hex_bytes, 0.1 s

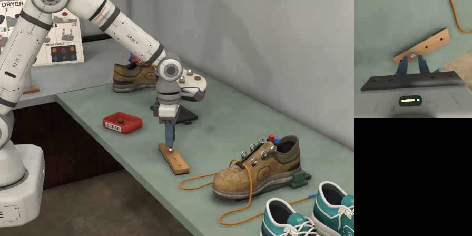R -30 721 1556, 0 100 0, -14 0 -99, 28. Camera 777, -1 39 92, 100 1 0

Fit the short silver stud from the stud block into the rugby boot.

808802848800800800BF3
